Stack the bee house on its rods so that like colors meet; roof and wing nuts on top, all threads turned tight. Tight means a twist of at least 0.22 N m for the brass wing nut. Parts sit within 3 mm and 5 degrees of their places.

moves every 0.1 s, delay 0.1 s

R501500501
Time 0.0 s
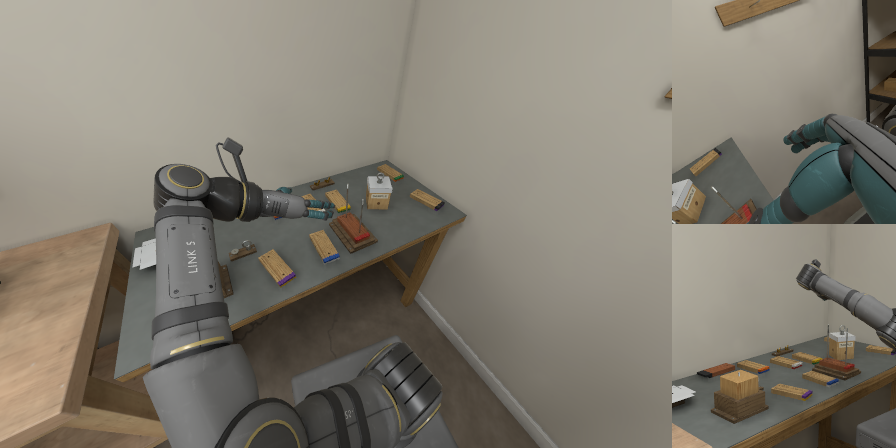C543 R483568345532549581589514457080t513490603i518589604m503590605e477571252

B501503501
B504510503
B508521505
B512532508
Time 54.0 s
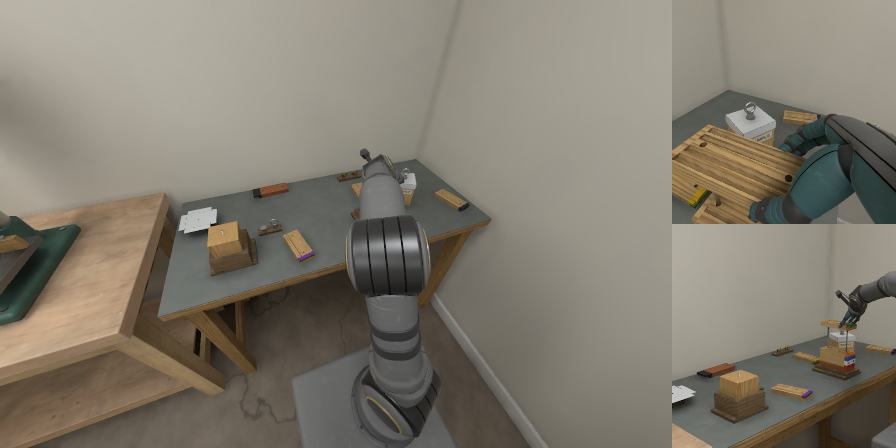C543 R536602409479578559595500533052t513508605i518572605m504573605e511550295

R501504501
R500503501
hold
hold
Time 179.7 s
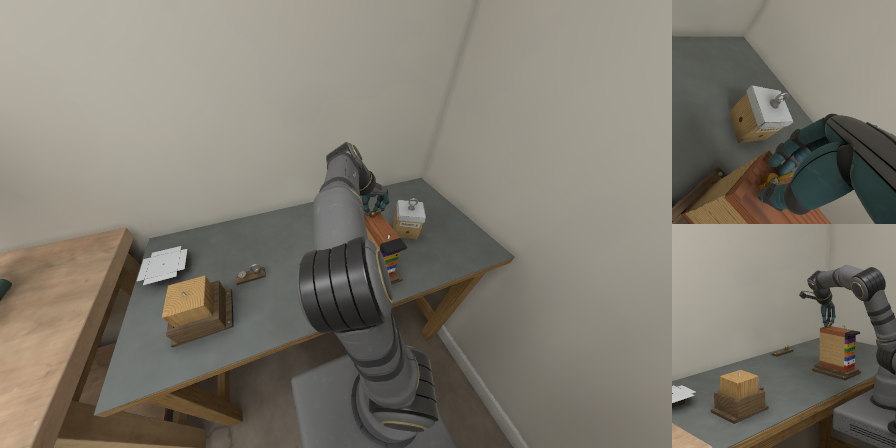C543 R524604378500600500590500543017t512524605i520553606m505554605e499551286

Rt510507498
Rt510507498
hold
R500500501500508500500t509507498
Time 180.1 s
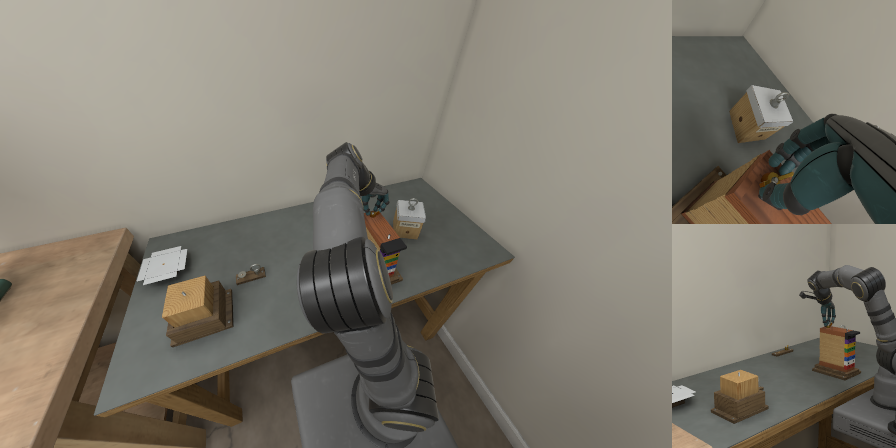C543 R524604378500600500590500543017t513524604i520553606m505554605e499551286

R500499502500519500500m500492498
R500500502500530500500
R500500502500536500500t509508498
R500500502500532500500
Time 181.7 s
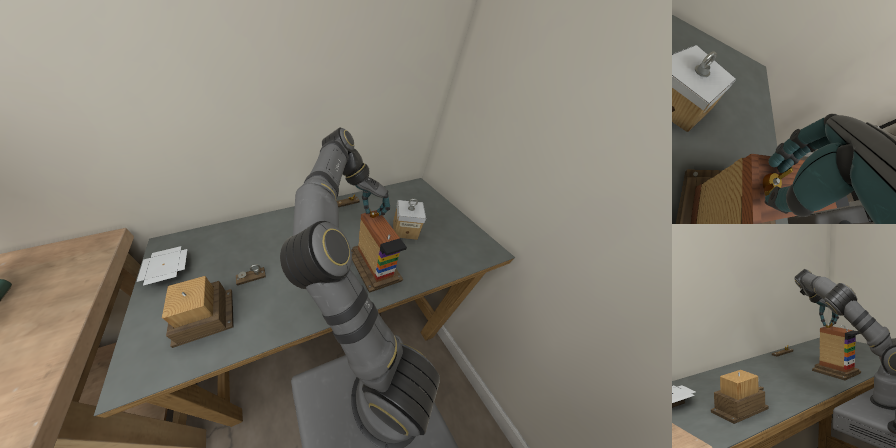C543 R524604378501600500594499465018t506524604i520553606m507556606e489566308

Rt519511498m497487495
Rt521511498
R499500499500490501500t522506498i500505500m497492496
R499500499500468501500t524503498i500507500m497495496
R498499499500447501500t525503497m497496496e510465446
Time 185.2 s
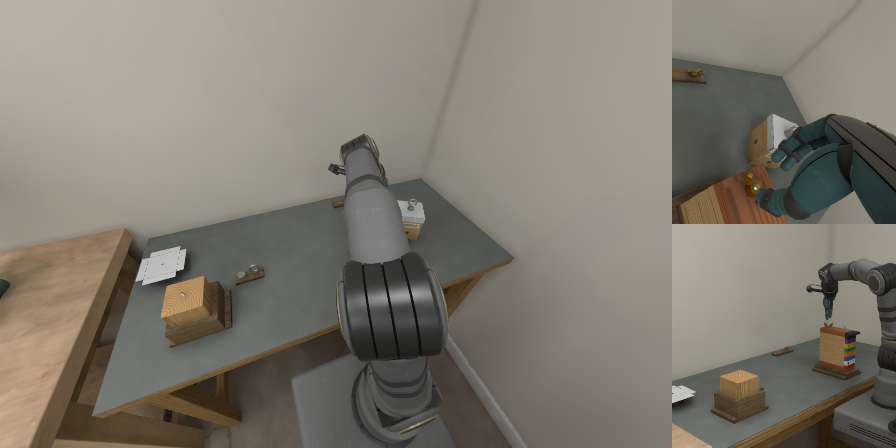C543 R524596378500600500567500574028t513519604i520559606m506560605e508547278

B512452499
B514443499
B516437499
B517435499
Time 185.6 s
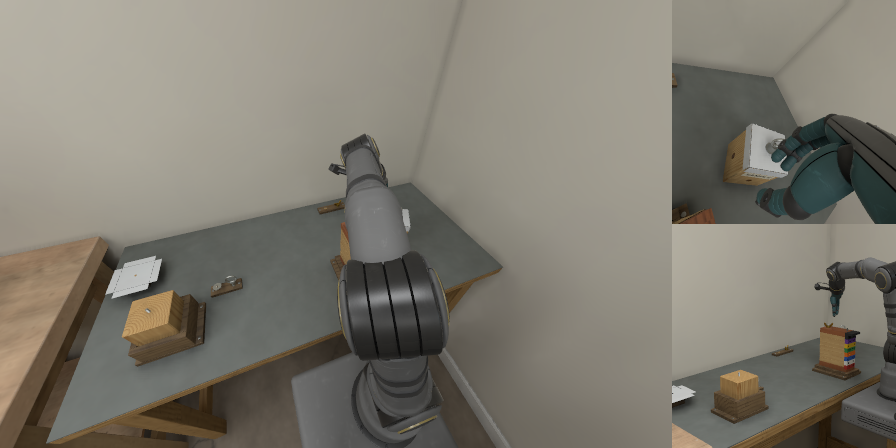C543 R524596378500600500567500574028t513519604i520559606m506560605e509547279

B516436499
B515441500
B513449500
B511460499
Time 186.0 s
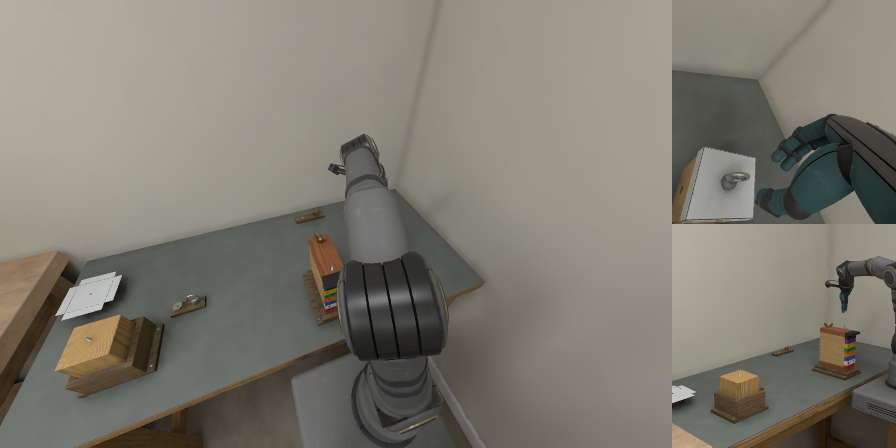C543 R523596378500600499567500574028t513519604i520559606m506560605e508547278

B507472499
B503486500
hold
hold
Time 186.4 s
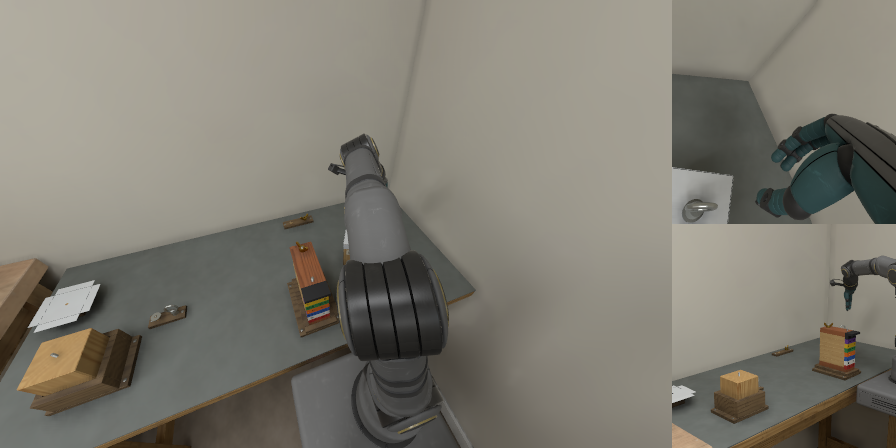C543 R523596378500600499567501574028t513519604i520559606m506560605e508547278

hold
hold
hold
R499499501500499500500
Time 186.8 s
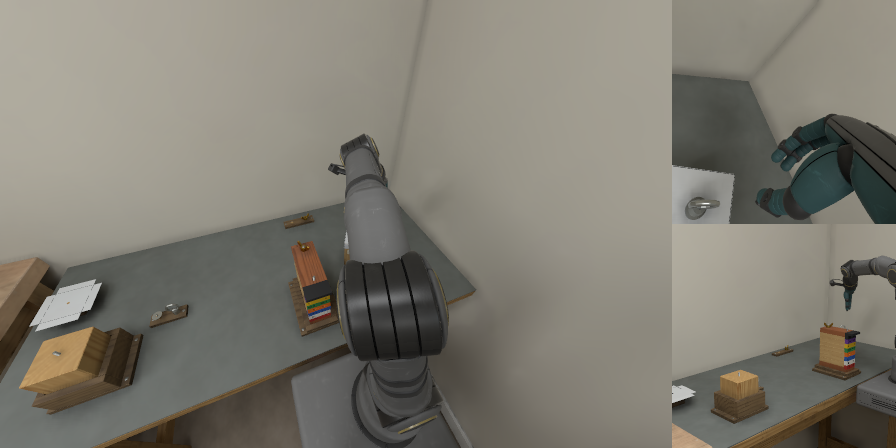C543 R523596378500600500567500574028t513519604i520559606m506560605e509547278

R496496504500496501500
R491491508501491502500
R485486513502485503500e521496504
R479481518503479503500e530496507
R475477523503474504500
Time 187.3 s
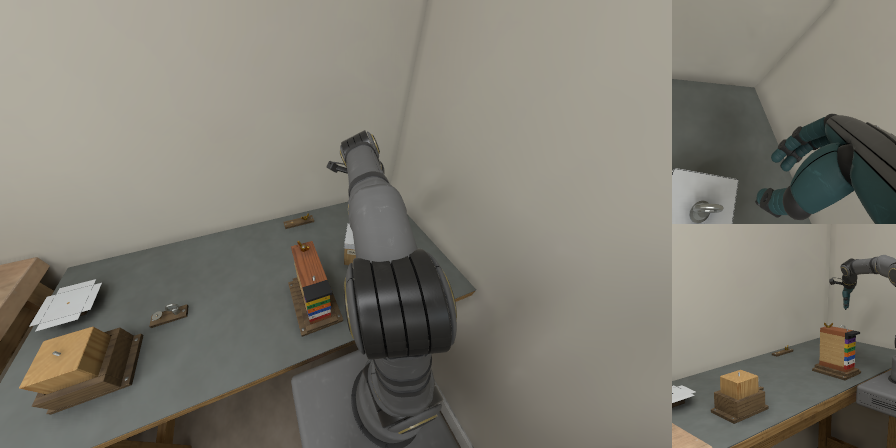C543 R520593380498600501559500581028t513519604i520559606m506560605e514546279

R472476528504470504500
R470477534505467505500
R469481538505464505500e547509538
R468489543506463505500
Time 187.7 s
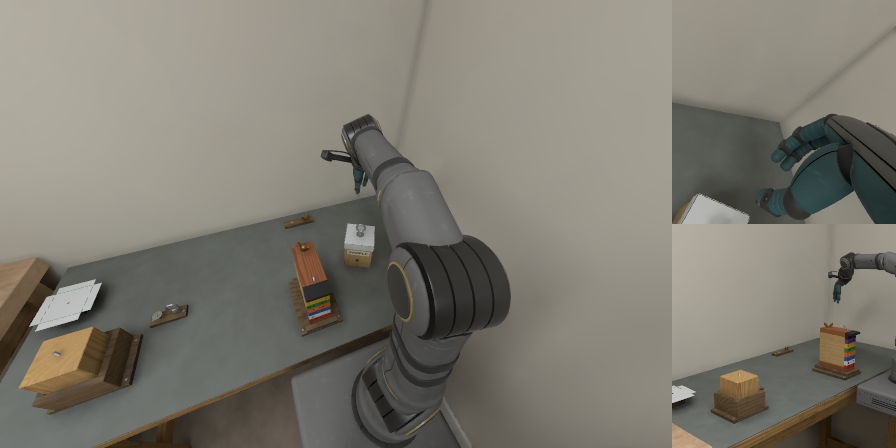C543 R511586389493600503530499595028t513519604i520559606m506560605e528547287

R467501547505463504500
R464516551505464503500
R461532552504465502500
R458548551503467500500
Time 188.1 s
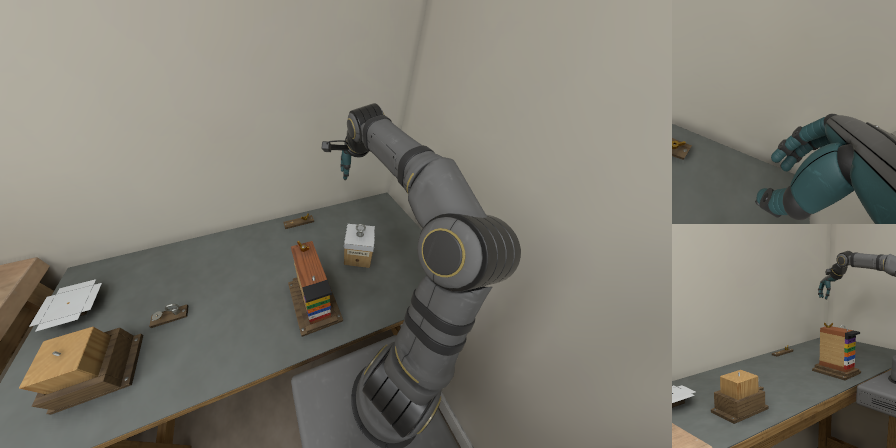C543 R501586403488599504491494599028t513519604i520559606m506560605e539555305

R454562547503469498500
R451574541502472496500
R449581533501474495500
R450584524500477494500
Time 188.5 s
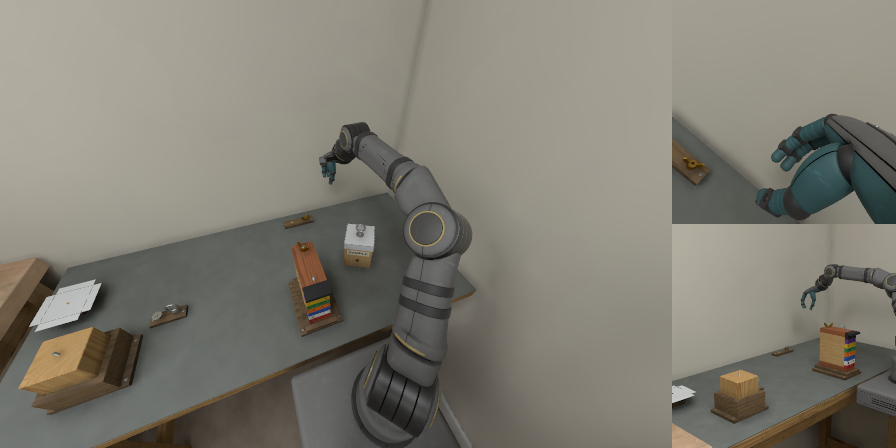C543 R487605418489599503459493591028t513519604i520559606m506560605e536571324

R453582515500479493500
R459575508500482493500
R466563503500485493500e477538519
R475549500500489494500
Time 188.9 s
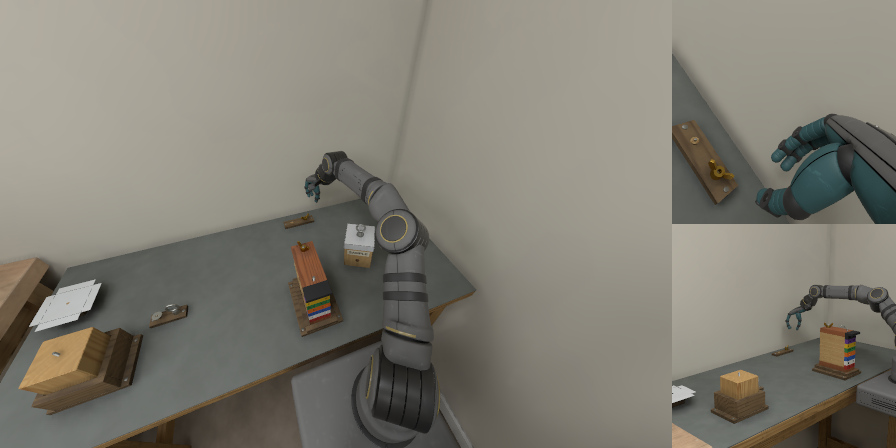C543 R473630423496600500439497579028t513519604i520559606m506560605e527585334

R483532499500493496500
R491517499
hold
hold
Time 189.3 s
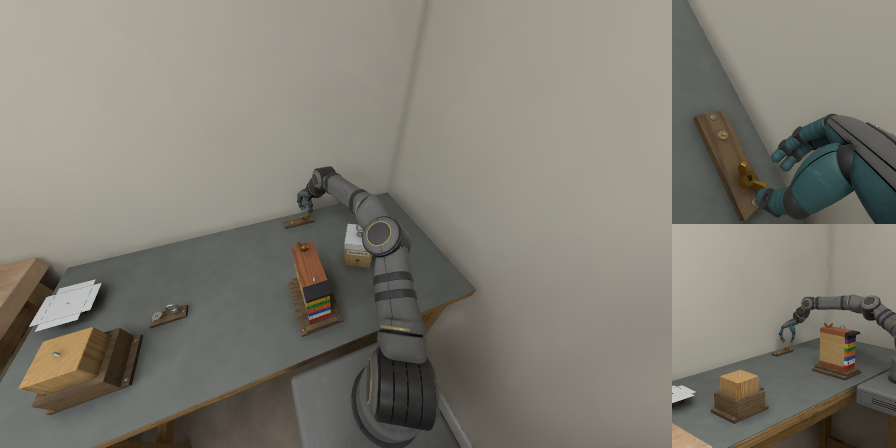C543 R467641422500600500433500574028t513519604i520559606m506560605e524590336

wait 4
R500499499
hold
hold
hold
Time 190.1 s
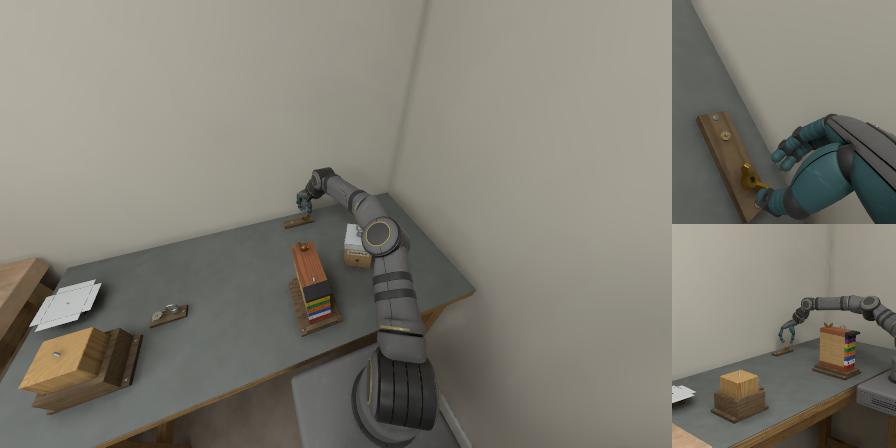C543 R467641422500600500433500574028t513519604i520559606m506560605e524590336

R498506499500502501500
R496512498501503501500
R496518497
R497520498500502500500
R499518499
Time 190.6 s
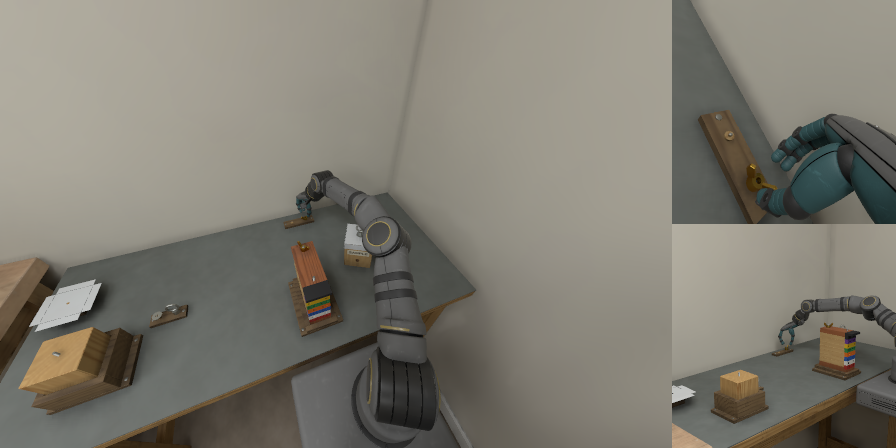C543 R466644422500600500435499576028t513519604i520559606m506560605e525590336

R500514500
R500508500
R500504500
hold
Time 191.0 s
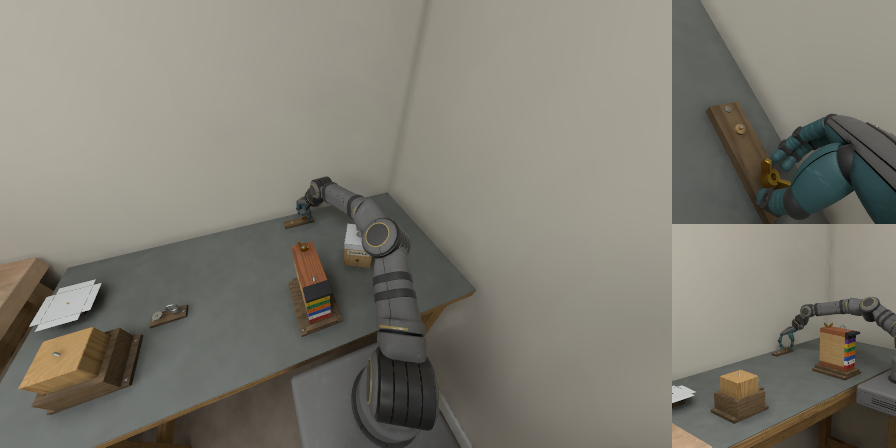C543 R466649422500600500435500576028t513519604i520559606m506560605e525591337

Rt500502500i500496500m500498500
Rt500508500i500494500m500492500
Rt500510500i500494500m500490500
Rt500505500i500494500m500495500
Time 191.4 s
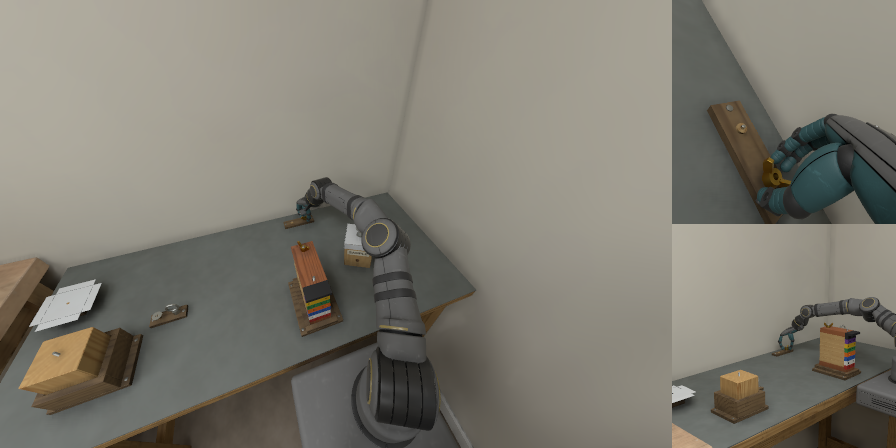C543 R466649422500600500435500576020t513523605i520555606m506556605e525592337

Rt500504500i500495500m499496500
Rt500502499i500498499m499499500
Rt500506498i499497499m500497499
Rt501509497i499497498m500497498
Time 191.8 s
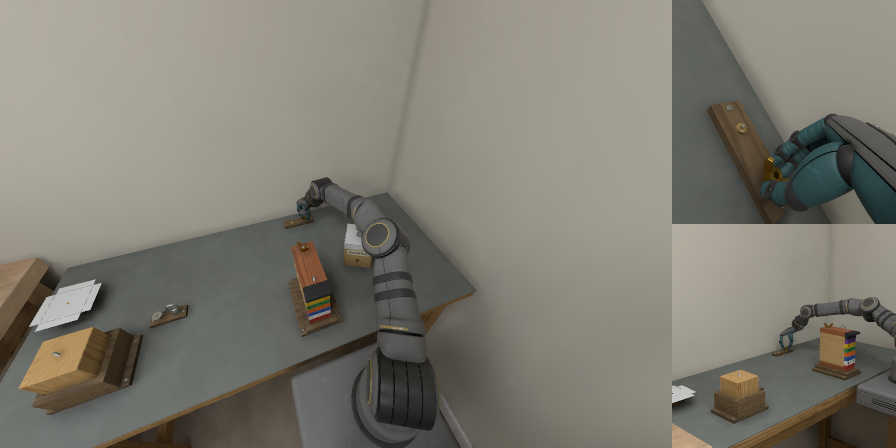C543 R466649422500600500435500576011t513527604i520551605m505551605e525591337

hold
Rt501509498i500495499m500496499
hold
Ri499495499
